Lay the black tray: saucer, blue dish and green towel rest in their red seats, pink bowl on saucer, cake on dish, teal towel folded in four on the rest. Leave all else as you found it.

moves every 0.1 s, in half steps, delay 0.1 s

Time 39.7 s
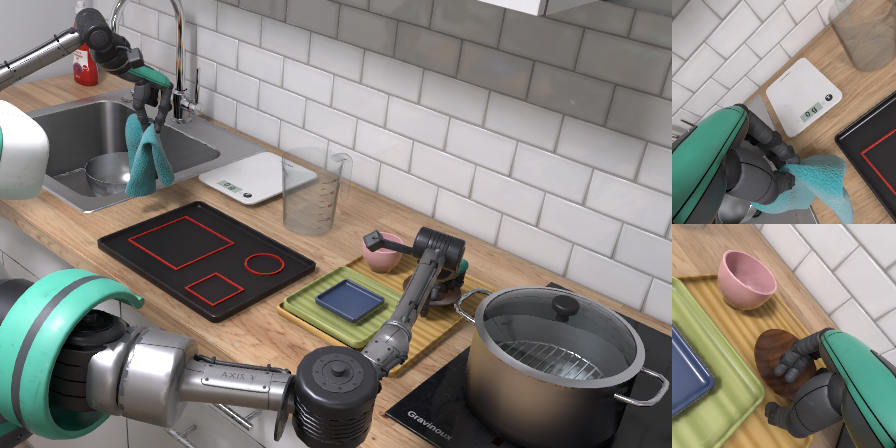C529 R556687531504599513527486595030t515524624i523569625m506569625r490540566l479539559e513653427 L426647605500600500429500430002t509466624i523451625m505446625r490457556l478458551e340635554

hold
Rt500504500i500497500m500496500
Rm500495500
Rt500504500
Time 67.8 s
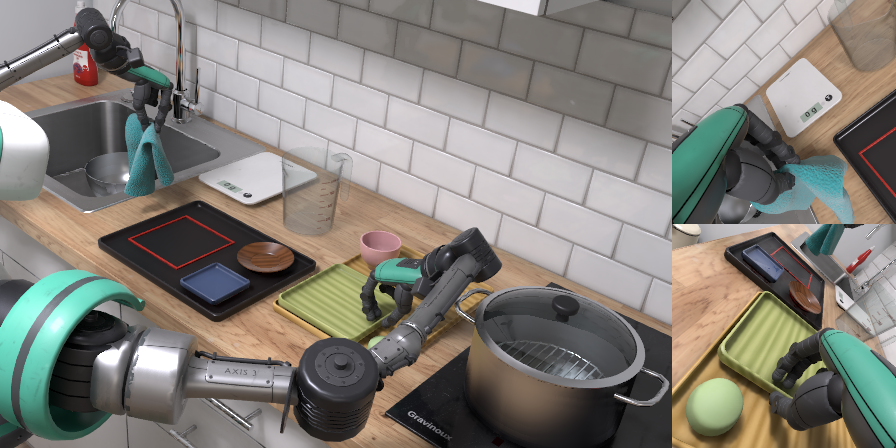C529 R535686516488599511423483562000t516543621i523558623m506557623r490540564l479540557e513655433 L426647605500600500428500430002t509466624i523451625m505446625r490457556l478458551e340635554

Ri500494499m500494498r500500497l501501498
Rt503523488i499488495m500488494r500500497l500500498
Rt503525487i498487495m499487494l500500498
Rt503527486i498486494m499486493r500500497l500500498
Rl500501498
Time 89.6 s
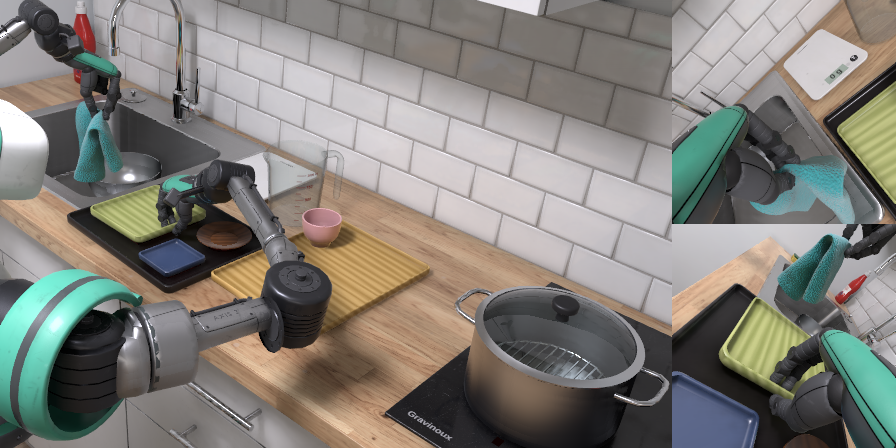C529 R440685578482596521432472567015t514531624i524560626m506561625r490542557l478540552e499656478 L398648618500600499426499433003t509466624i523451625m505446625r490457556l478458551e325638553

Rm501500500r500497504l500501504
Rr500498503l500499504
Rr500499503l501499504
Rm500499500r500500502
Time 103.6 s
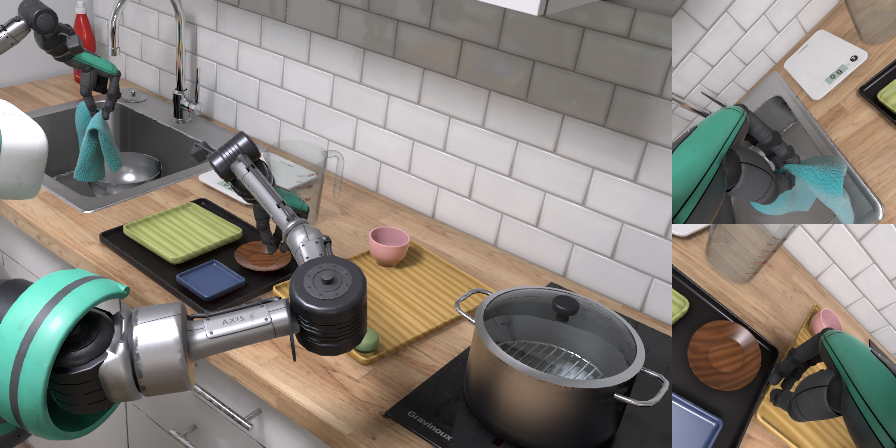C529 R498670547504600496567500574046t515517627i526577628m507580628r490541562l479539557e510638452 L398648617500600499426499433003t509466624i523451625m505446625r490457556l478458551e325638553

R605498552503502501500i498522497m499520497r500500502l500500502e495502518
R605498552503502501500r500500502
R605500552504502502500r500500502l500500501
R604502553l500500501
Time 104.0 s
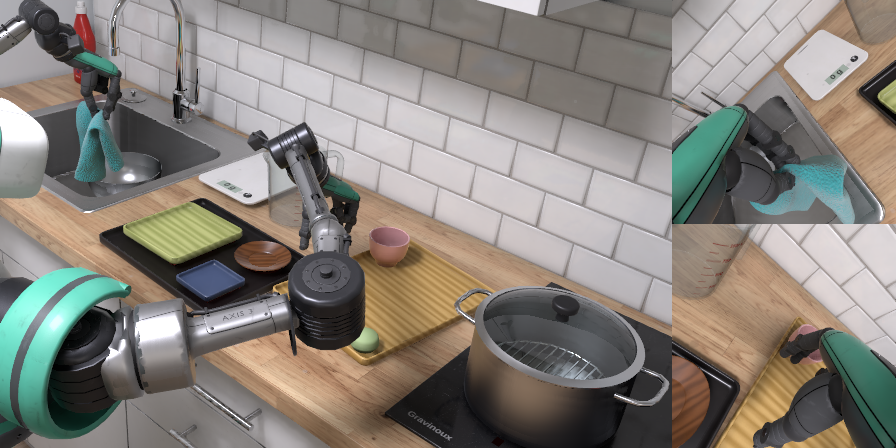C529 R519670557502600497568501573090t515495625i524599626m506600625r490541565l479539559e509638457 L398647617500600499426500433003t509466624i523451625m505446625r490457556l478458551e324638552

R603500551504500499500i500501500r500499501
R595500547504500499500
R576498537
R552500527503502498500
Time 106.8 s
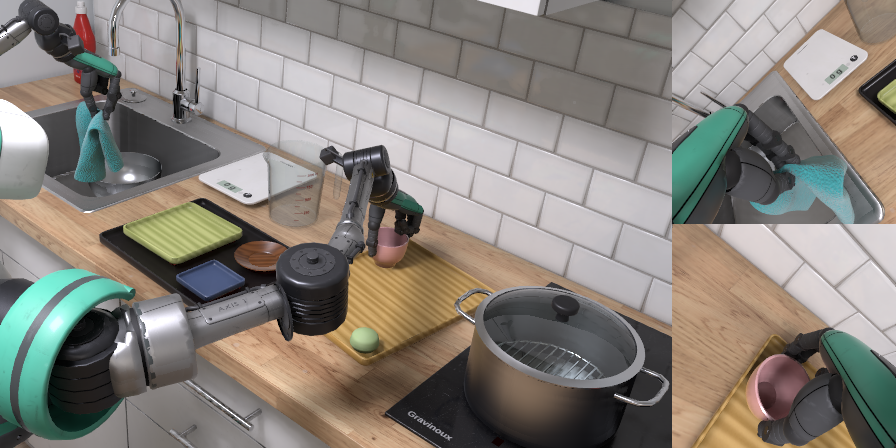C529 R541680568502600500568499573068t515506624i524588625m506589625r490540566l479539559e505643468 L398648618500600499426499433003t509466624i523451625m505446625r490457556l478458551e325638553

Rt500503500i500497500m500495499r500500499l500500499
Rt500509500i500496500m500493499r500500497l501500497
Ri500495500
Rt500511500i500495500m500494500r500500497
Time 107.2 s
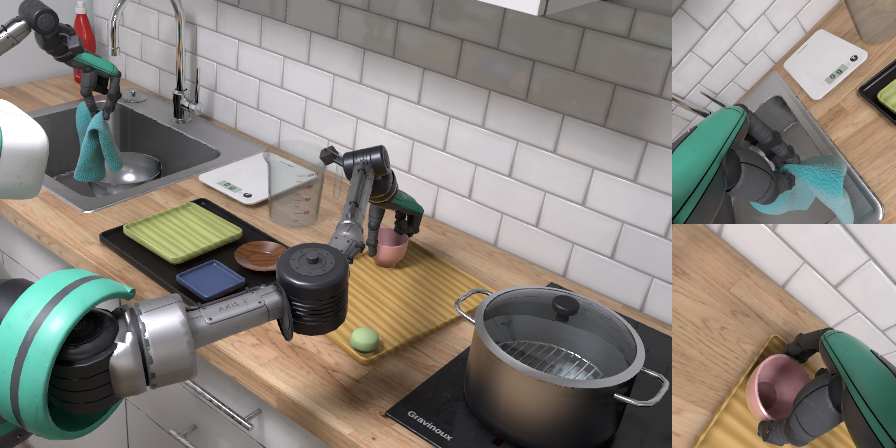C529 R541680568502600500568499573066t515506624i524587625m506587625r490540563l479539557e505643468 L398648618500600499426499433003t509466624i523451625m505446625r490457556l478458551e325638553

Rm500493500r500500497l501501497
hold
Rt501511500i499495500r500500497
Rr500500497l500500498
hold
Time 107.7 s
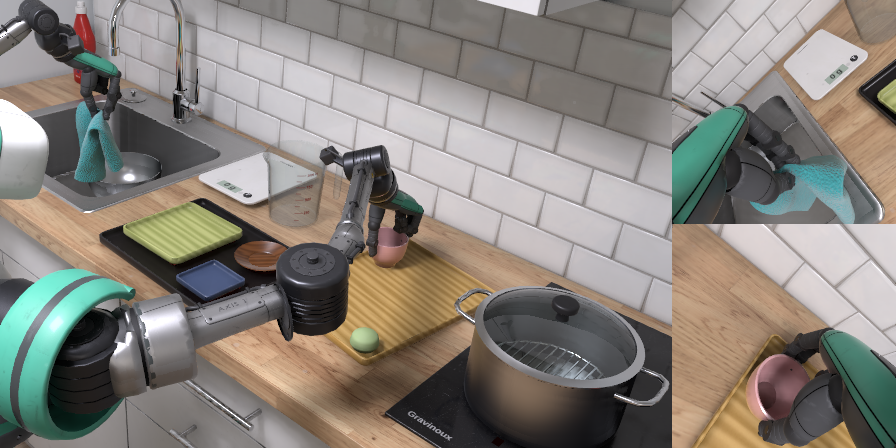C529 R541680568502600500568499573065t515506624i524586625m506586625r490540560l479540554e505643468 L398648618500600499426499433003t509466624i523451625m505446625r490457556l478458551e325638553

hold
Rr500501498l500501499
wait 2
R497476499r499501499l500501499
R489456498
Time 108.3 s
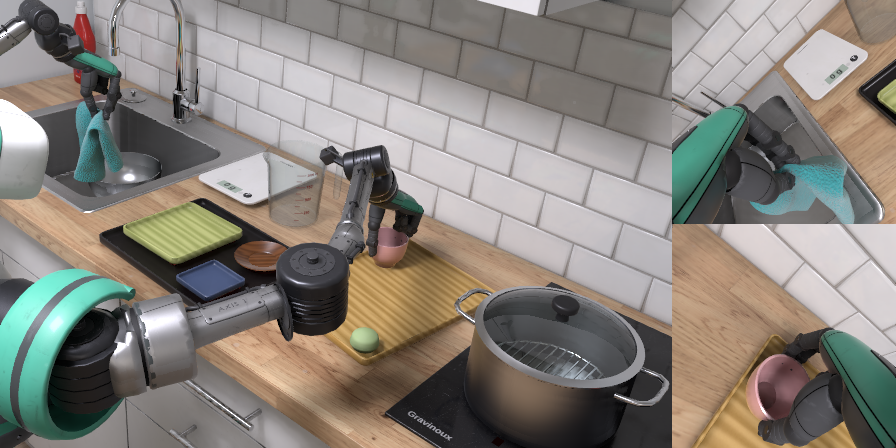C529 R541679568502600499568499573065t515506624i523586625m506586625r490541557l479541552e505642468 L399648618500600499426499433003t509466624i523451625m505446625r490457556l478458551e325638553

R459452494500496500500
R429466488500494500500t500511500r500502499
R407480484500492500500
R396490482500490500500
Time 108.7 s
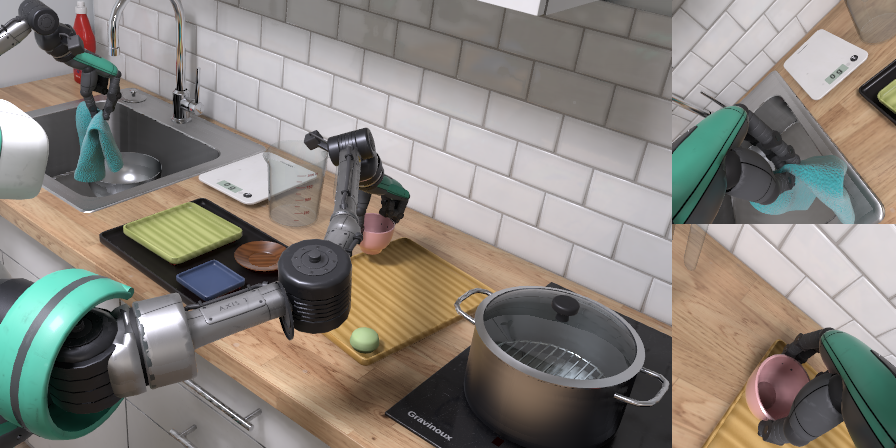C529 R526672566502600500565498576065t515506624i523586625m506586625r490543556l478541551e506640464 L398648618500600499426499433003t509466624i523451625m505446625r490457556l478458551e325638553

R391496482498490501500e507490478
R388498482498490501500
R388498482498490501500
R388498482498490501500
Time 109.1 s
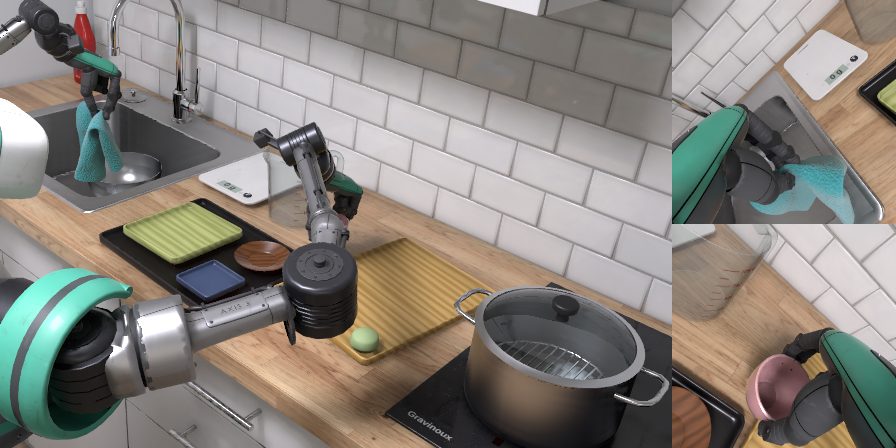C529 R507672563502600500560498580065t515506625i523586625m506586625r490543556l478541551e507639461 L398648618500600499426499433003t509466624i523451625m505446625r490457556l478458551e325638552

R394498483498490501500
R402498484498492501500
R422500488498494501500e493490512
R444498492500494500500
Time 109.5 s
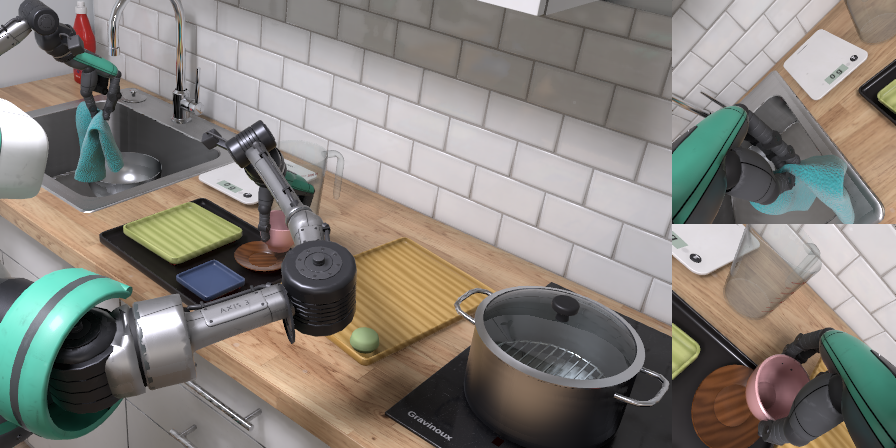C529 R487671560502600500556499583065t515506625i523586625m506586625r490543556l478541551e507638463 L398648618500600499426499433003t509466624i523451625m505446625r490457556l478458551e325638553

R472498495
R491496497
hold
hold
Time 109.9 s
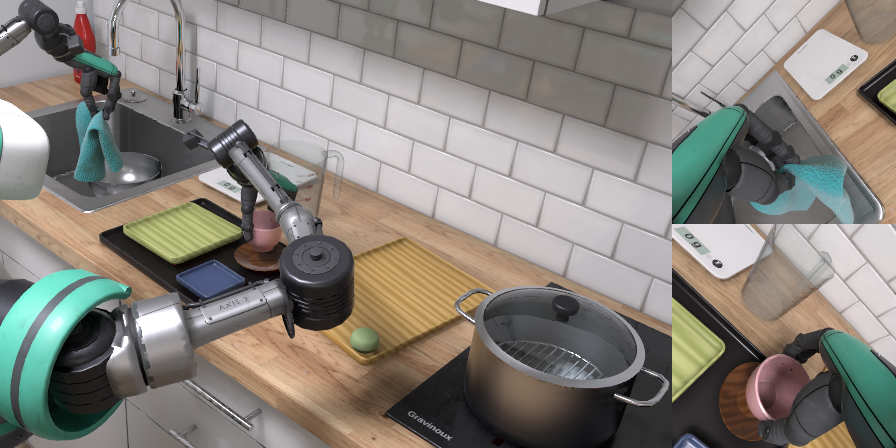C529 R484671560502600500555499584065t515506625i523586625m506586625r490543556l478541551e506637463 L398648618500600499426499433003t509466624i523451625m505446625r490457556l478458551e325638553

hold
hold
R500512500
R501526502
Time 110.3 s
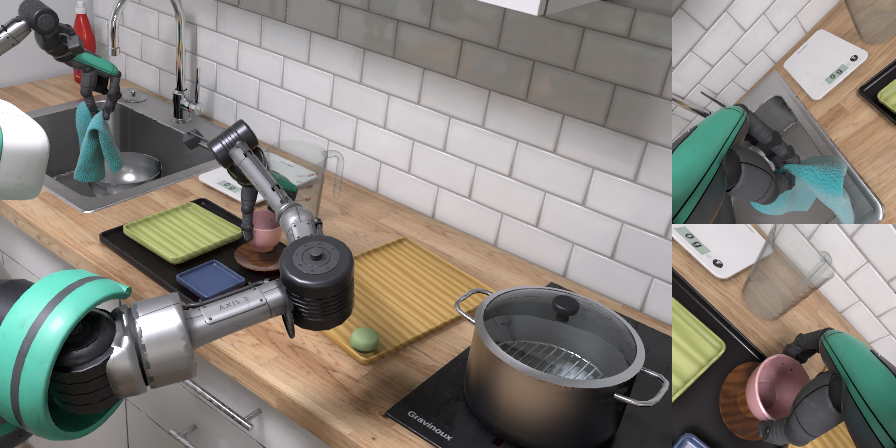C529 R484672560502600500555499584065t515506625i523586625m506586625r490543556l478541551e506637463 L398648618500600499426499433003t509466624i523451625m505446625r490457556l478458551e325638553

R503530501
R502524499
R499518498
R499514498t500508500i500496500m500495499
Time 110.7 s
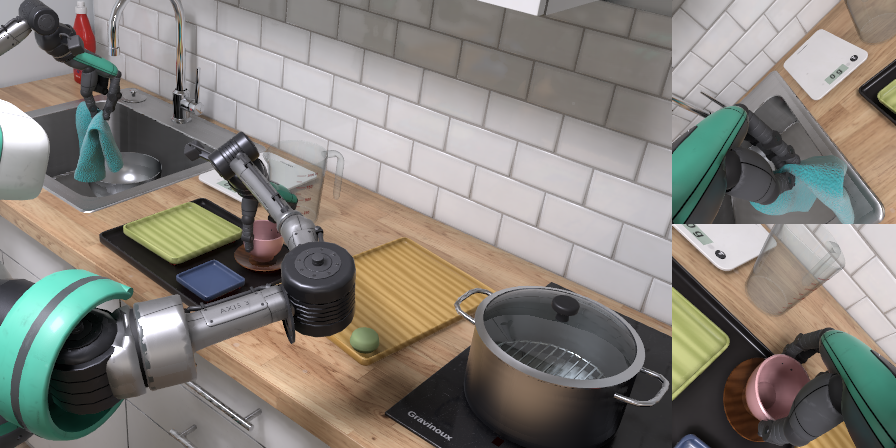C529 R484678560502600500555499584065t515506625i523586625m506586625r490543556l478541551e507640463 L398648618500600499426499433003t509466624i523451625m505446625r490457556l478458551e325638553

Rt500503500i500499500m500498500
Rt500499500i500501500m500501500
Rt500499500i500502500
Rt500498500i500502500m500502500
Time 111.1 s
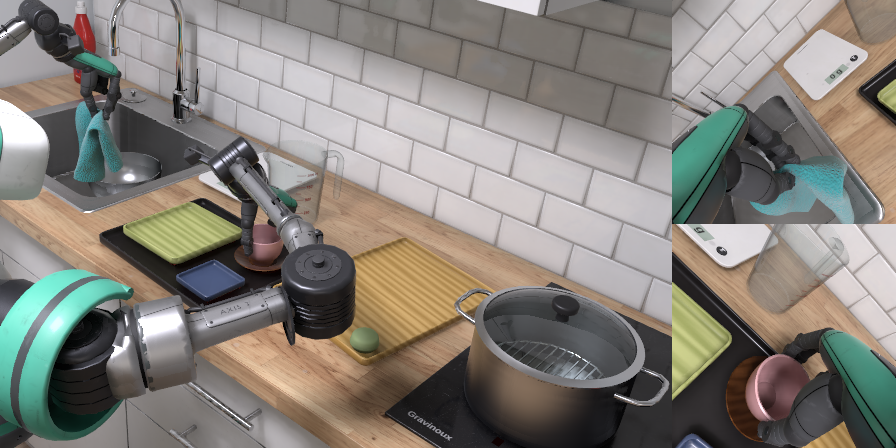C529 R484678560502600500555499584068t515505624i524588625m506587625r490543556l478541551e507640463 L398648618500600499426499433003t509466624i524451625m505446625r490457556l478458551e325638553

Rt500498500i500503500m500503500
Rt500494500i500506500m500507500r500499501l500499501
Rt500492500i500509500m500509500r500499502l501498503
R500500500r500498506l500498505
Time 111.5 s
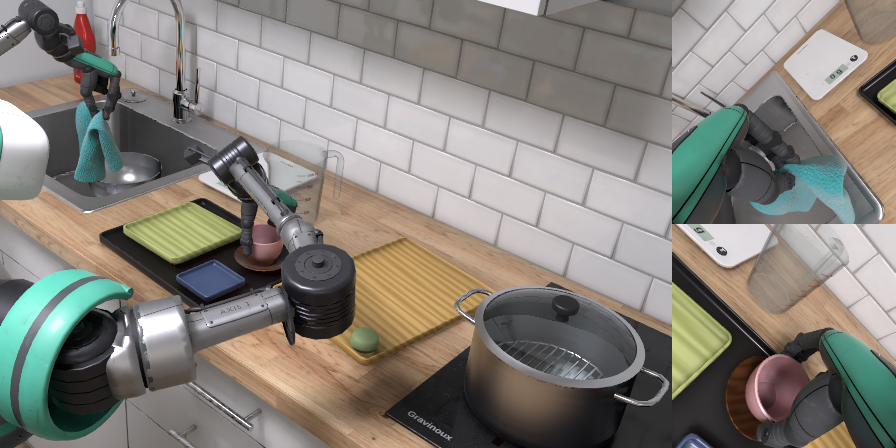C529 R484678560502600500555499584080t515499624i524594625m506594625r490542557l478540552e507640463 L398648618500600499426499433003t509466624i523451625m505446625r490457556l478458551e325638553

Rr500499504l500499503
Rr500497504l500500502
Rr500498503l501500502
Rr500499503
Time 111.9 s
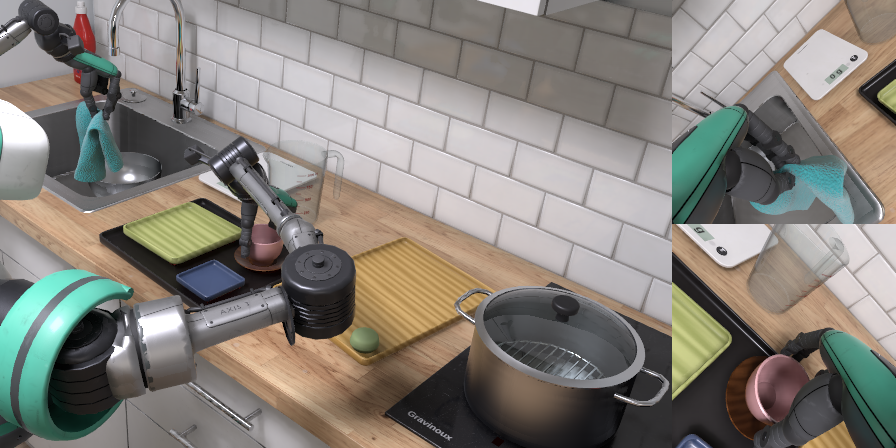C529 R484679560502600500555499584087t515496624i524598625m506597625r490539562l478539556e507640463 L398648618500600499426499433003t509466624i523451625m505446625r490457556l478458551e325638553

Rr500500502
Rl500500502
Rr500501502
Rl500500502
hold
R500486500
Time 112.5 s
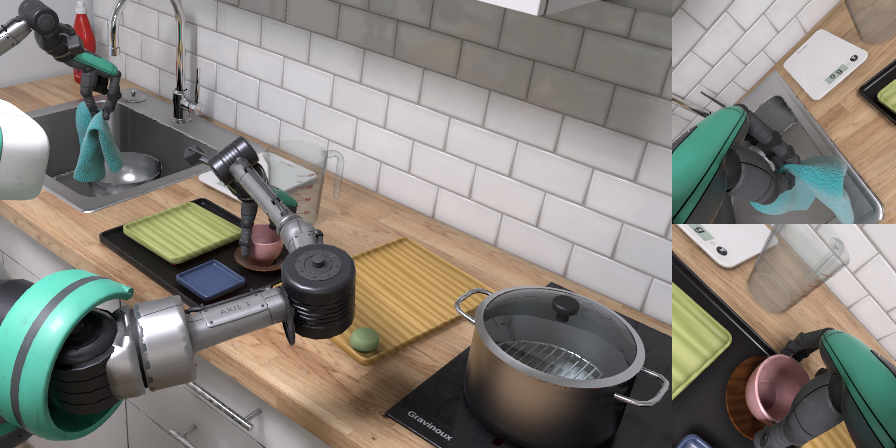C529 R484679560502600500555499584087t515496624i524598625m506597625r490540566l479539559e507640463 L398648618500600499426499433003t509466624i523451625m505446625r490457556l478458551e325638553

R500464500
R508450487
R523448470499502498500i500499500e506478474
R542464447496506498500t500506500i500494500m500494500
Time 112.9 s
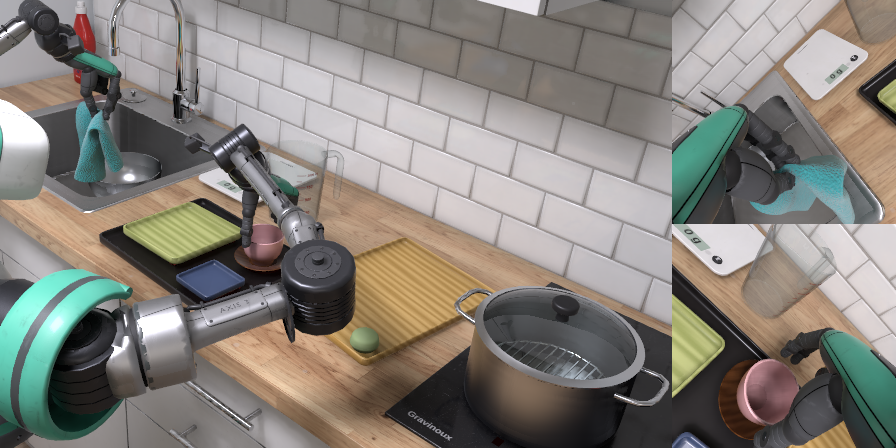C529 R486671557503600500555499584087t515496624i524597625m506597625r490540566l479539559e507637461 L398648618500600499426499433003t509466624i523451625m505446625r490457556l478458551e325638553

R555482428495508496500t500512500i500488500m500488500
R565496417494508495500t500512500i500488500m500488500
R568498415495506493500t500501500i500499500m500499500
R568498415495506493500t500506500i500497500m500497500r500500499l500500499
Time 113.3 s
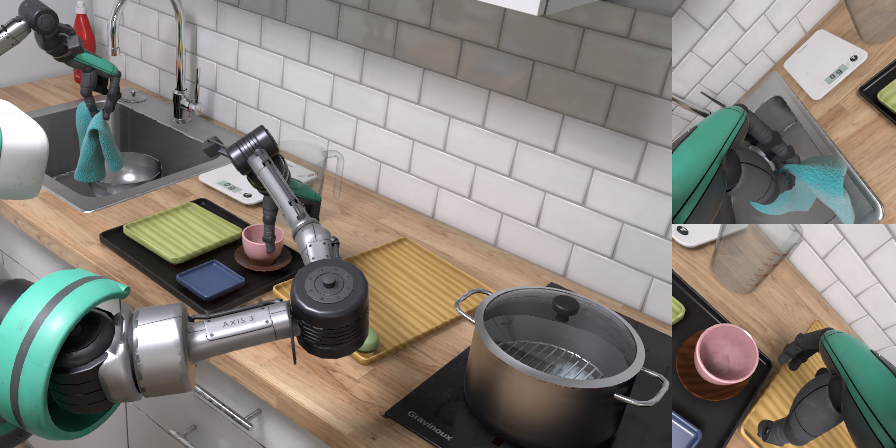C529 R498668542506600497559499581065t515507625i524586625m506586625r490540566l479539559e512639446 L399648618500600499426499433003t509466624i524451625m505446625r490457556l478458551e325638553

R567500413494508495500t500502500r500500501l501500500
R567500413494508495500
R568500415494508495500i500499500r500500501l500500501
R568498415494508495500t500506500i500497500m500497500r500500498l500500499
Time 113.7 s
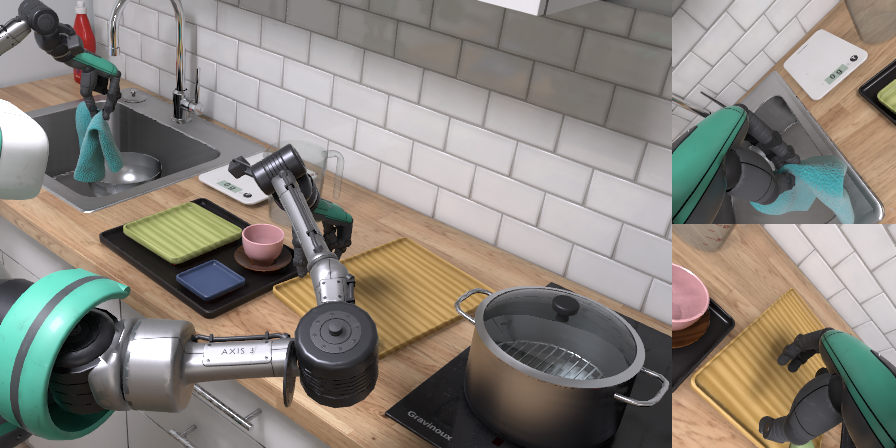C529 R513669522510599492564499577061t515509625i524584625m506585625r490540566l479539560e513643429 L398648618500600499426499433003t509466624i523451625m505446625r490457556l478458551e325638553

R568500415494508495500t500501500i500499500m500499500r500500499l499500500
R563510418494506495500t500506500i500496500m500497500r500500498l500500499
R557526425495506496500t500498500i500501500m500501500r500500501l500500501
R545536442496506498500
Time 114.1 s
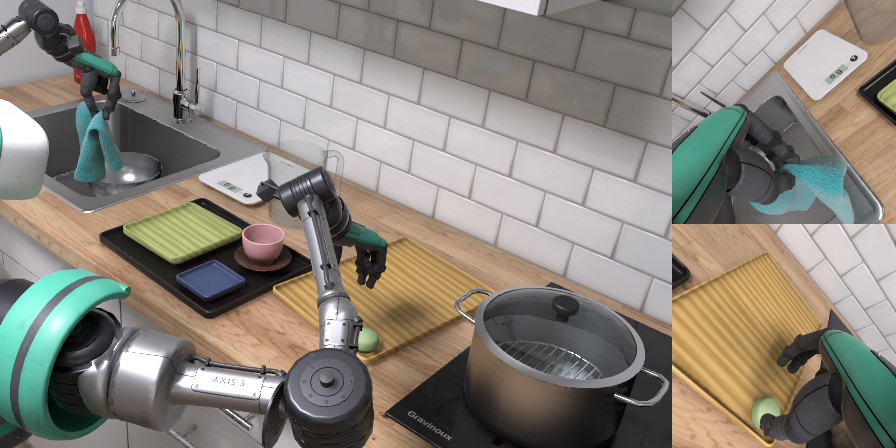C529 R524671507512599489567500574054t515513625i524582625m506582625r490540565l478539559e510647413 L398648617500600499426499433003t509466624i523451625m505446625r490457556l478458551e325638553

R532536461498504497500
R515524480
hold
R501502497
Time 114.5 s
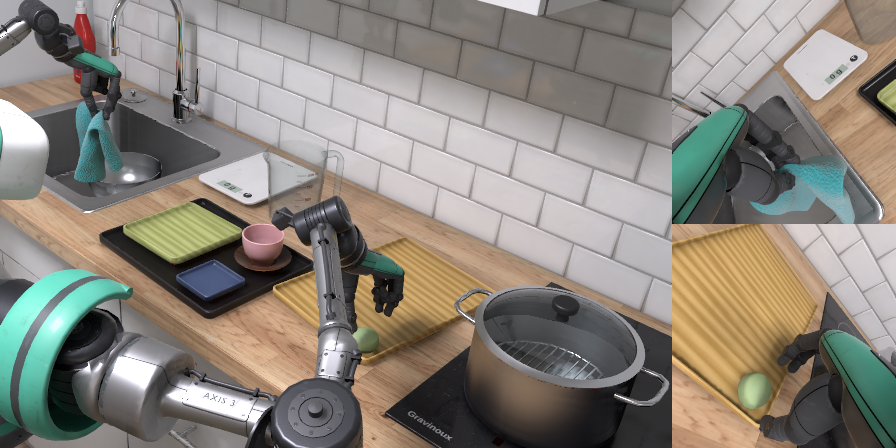C529 R529676502514598488568500573059t515510625i524584625m506584625r490540566l479539560e508649407 L398648618500600499426499433003t509466624i524451625m505446625r490457556l478458551e325638553

hold
R500500500
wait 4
R498516504
R497532509
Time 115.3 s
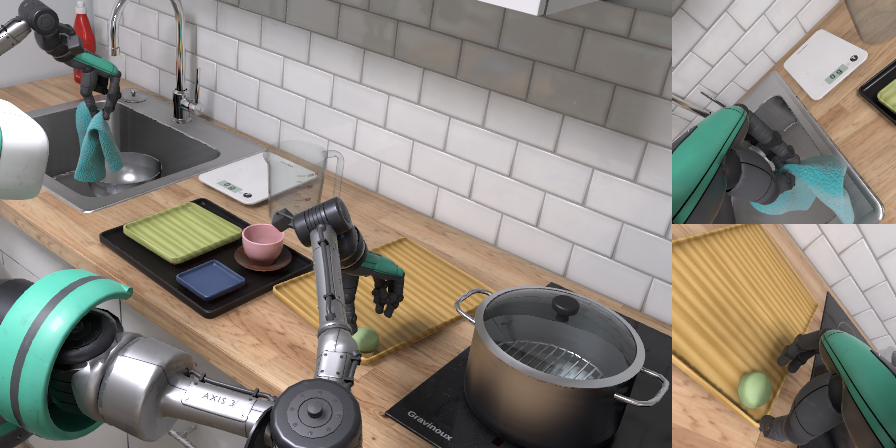C529 R529677502514598488568500573059t515510625i524584625m506584625r490540566l479539560e508649407 L398648617500600499426500433003t509466624i523451625m505446625r490457556l478458551e325638553

R497540509
R502534506
R507522507
R512510511
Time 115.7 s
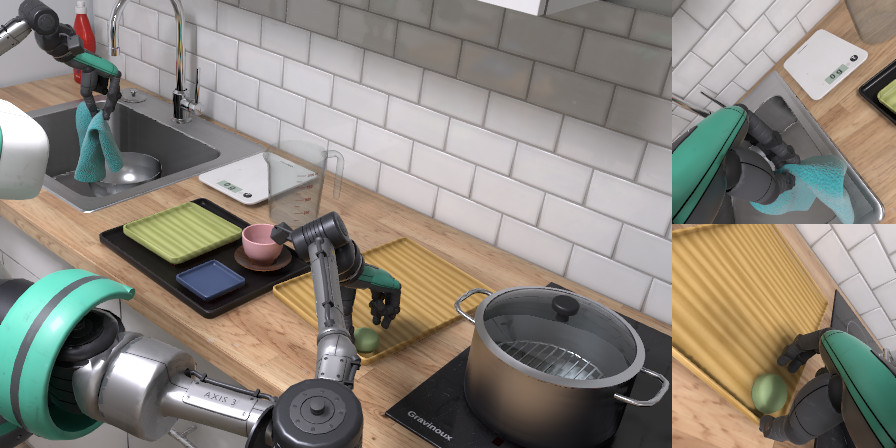C529 R529684504514598488568500573059t515510625i524584625m506584625r490540566l479539560e509650408 L398648617500600499426499433003t509466624i523451625m505446625r490457556l478458551e325638553

R514502517
R516502516
R512510514
R510516508
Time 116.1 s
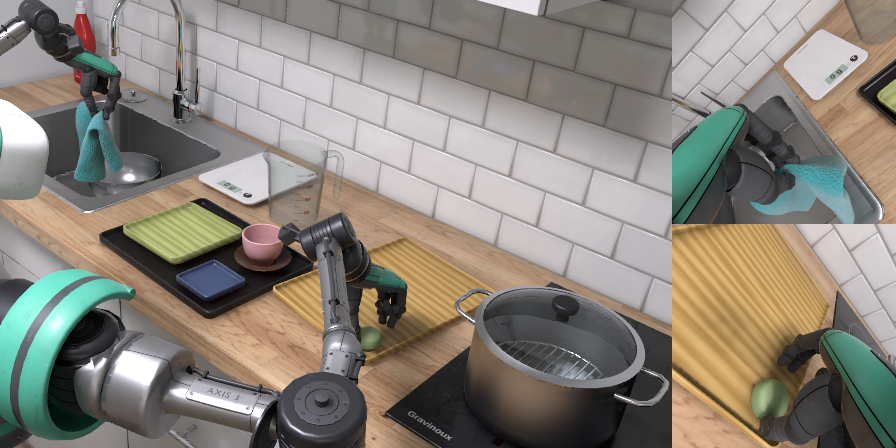C529 R532686507514598487568500573059t515510625i524584625m506584625r490540566l479539560e510649411 L398648618500600499426499433003t509466624i523451625m505446625r490457556l478458551e325638553

R505514504
hold
hold
Ri500497500m500497500
Ri500492500m500491500
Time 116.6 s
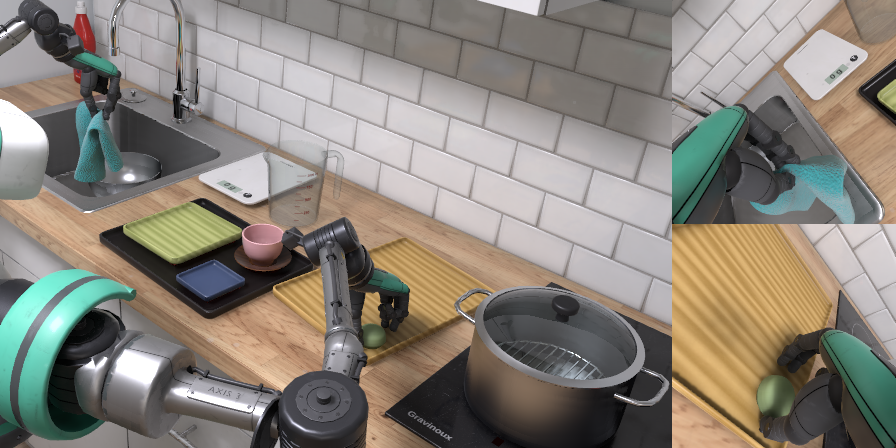C529 R533687508514598488568500573059t515509625i524583625m506584625r490540566l479539560e510649411 L398648618500600499426499433003t509466624i523451625m505446625r490457556l478458551e325638553

Ri500488500m500488500
Ri500488500m500488500
Rt500502500i500501500m500501500
Rt500509499i500500499m500500499r500501498l500500498
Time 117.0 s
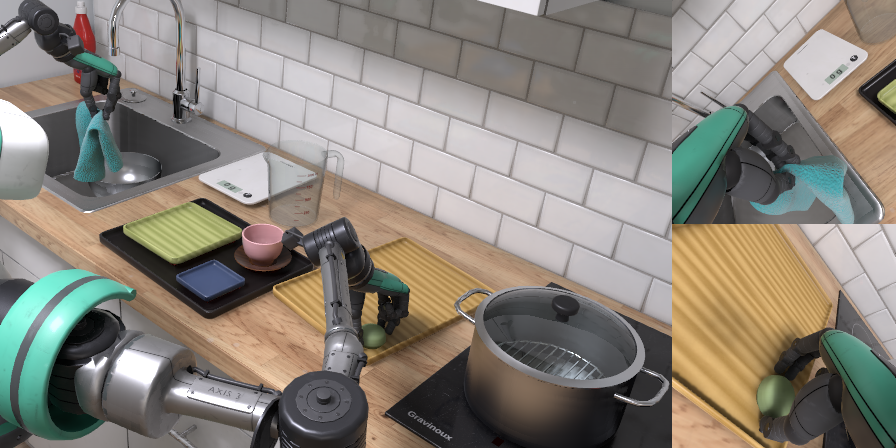C529 R533687508514598488568500573047t515510625i524571625m506571626r490540566l479539560e510649411 L398648618500600499426499433003t509466624i524451625m505446625r490457556l478458551e325638553

Rt500510499i500500499m500500499r500500497l501500497
hold
Rt500505500i500497500m500497500r500500497l501500497
Ri500496500m500497500r500500497
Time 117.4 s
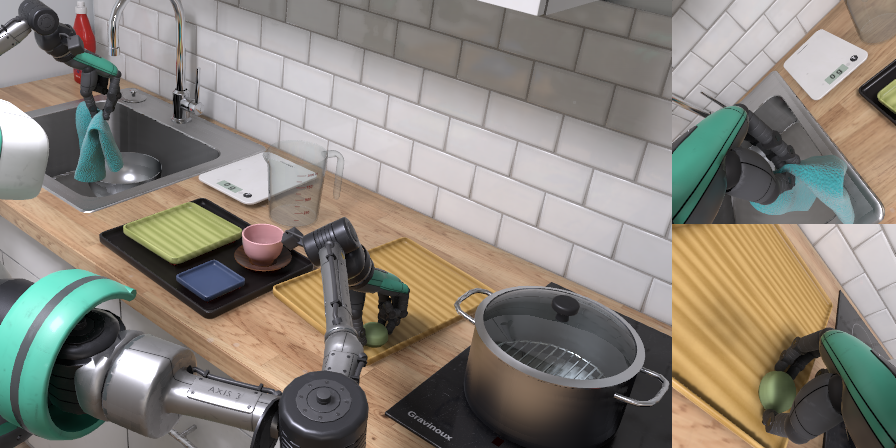C529 R533687508514598488568500573041t515517624i524573625m506572625r491540562l479539556e510649411 L398648618500600499426499433003t509466624i523451625m505446625r490457556l478458551e325638553

Rl500500498
Rt501505500i499496500m500497500r499501498l500501498
Rt501506500
Rm500497499
Ri500496499r500501499
hold
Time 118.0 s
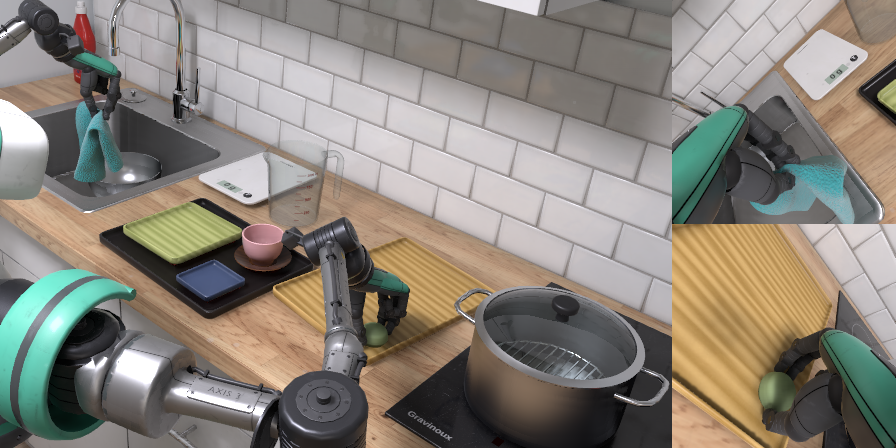C529 R533687508514598488568500573039t515517625i523572625m506570625r490541560l479540554e510649411 L398648618500600499426499433003t509466624i523451625m505446625r490457556l478458551e325638553

R498488501
R497464502
R487434506500498500500
R476410511500496500500t500507499i499496500m500497500
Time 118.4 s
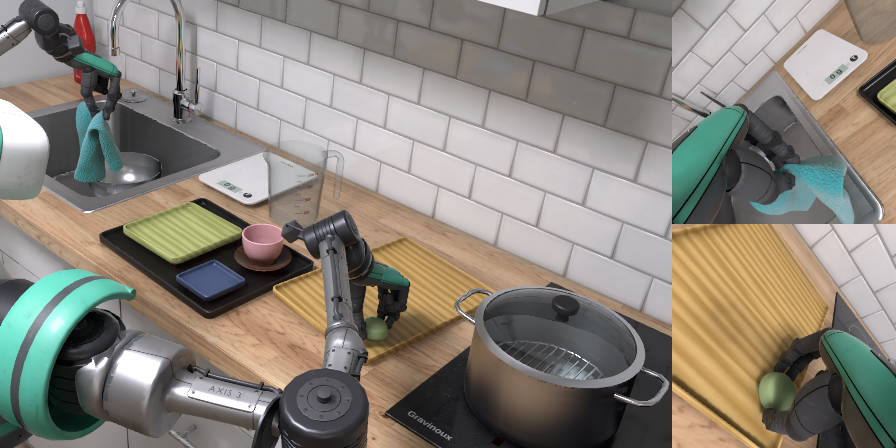C529 R532681508514598488568500573038t515518625i524571625m506570625r490542559l479540554e510649412 L399648618500600499426499433003t509466624i523451625m505446625r490457556l478458551e325638553

R453414520500492500500
R423440533500486500500
R401470543500482500500
R395488548500480500500
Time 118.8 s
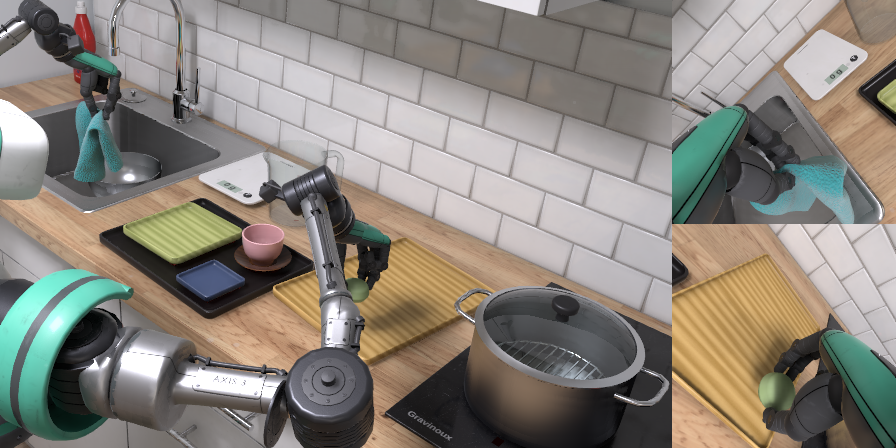C529 R515667516515598490560499580037t515518625i523570626m506569625r490542559l479540554e512646421 L398648617500600499426499433003t509466624i523451625m505446625r490457556l478458551e325638553

R392498547500480500500e508482558
R391500546498482501500
R391500546498482501500
R392500547500480500500
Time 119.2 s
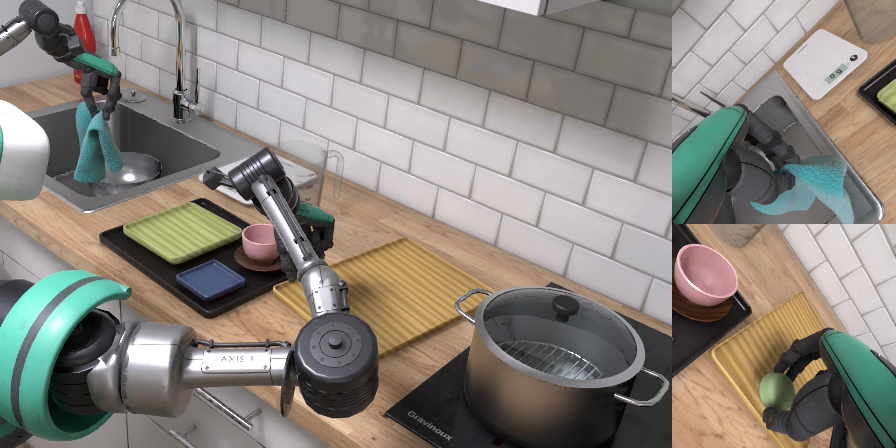C529 R496667524516598491551500586036t515518624i523570626m506569625r490542559l479540554e513642434 L398648618500600499426499433003t509466624i523451625m505446625r490457556l478458551e325638553

R392500547500480500500
R392500547500480500500e487482584
R395512545501482502500e482484580
R404530541501484502500e481490571
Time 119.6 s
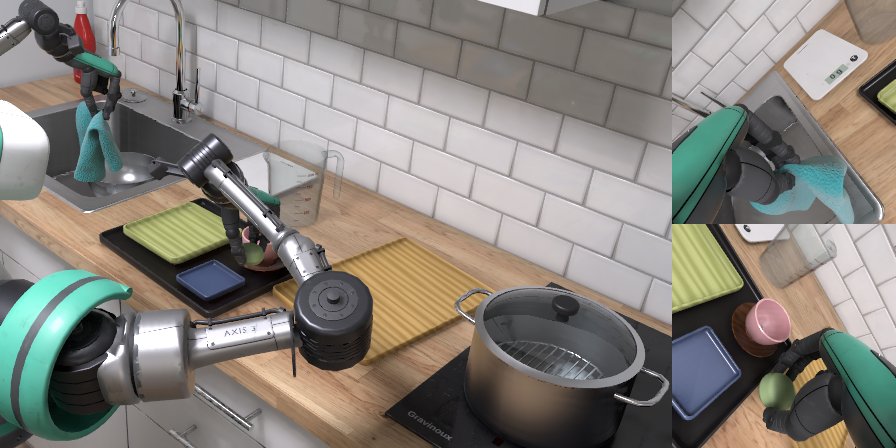C529 R475668534518598493538500592036t515519624i523570626m506569625r490542559l479540554e511639451 L398648618500600499426499433003t509466624i523451625m505446625r490457556l478458551e325638553

R425544532501486502500
R450544522500490500500
R472530512500494500500
R488514503
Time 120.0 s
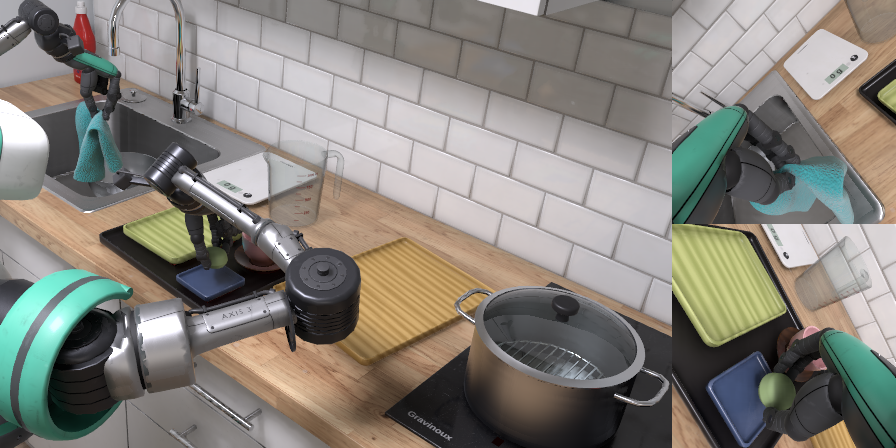C529 R463677540519598494531500595036t515519624i523570626m506569625r490542559l479540554e508640460 L398648618500600499426499433003t509466624i524451625m505446625r490457556l478458551e325638553

hold
hold
hold
hold
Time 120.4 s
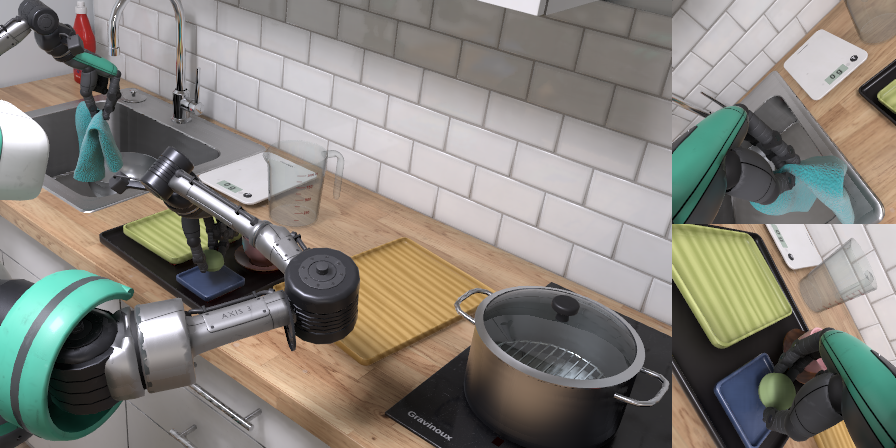C529 R463677540518598494531500595036t515519624i523570626m506569625r490542559l479540554e508640460 L398648618500600499426499433003t509466624i523451625m505446625r490457556l478458551e325638553

hold
hold
R499512496
R499524496t500507499i500495499m500496499
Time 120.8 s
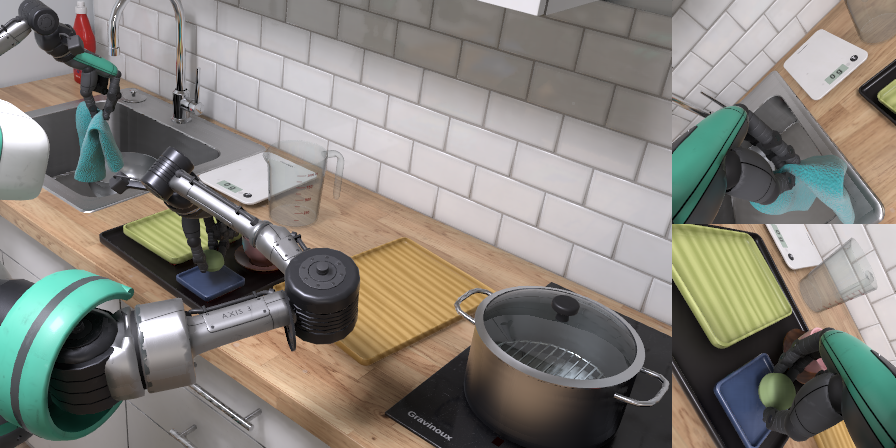C529 R463678539518598494531500595036t515519624i523570626m506569625r490542559l479540554e508641460 L398648618500600499426499433003t509466624i524451625m505446625r490457556l478458551e325638553

R499528496
R499522498
R499518498
R499514498t500505499i500497499m500498499
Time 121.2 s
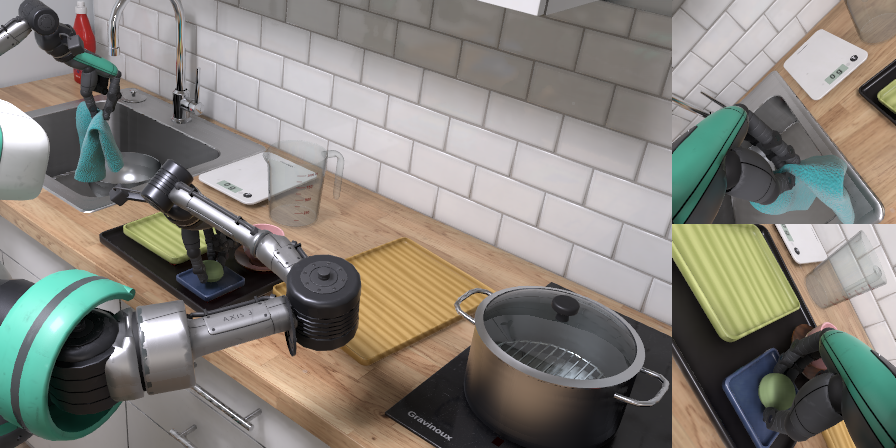C529 R463683539518598494531500595035t515519624i524569625m506568625r490542559l479540554e509643460 L398648618500600499426499433003t509466624i523451625m505446625r490457556l478458551e325638553

Rt500502500i500499500m500499500
R500502500t500499500i500501500m500501500
Rt500499500i500502500m500502500
Rt500498500i500502500m500502500
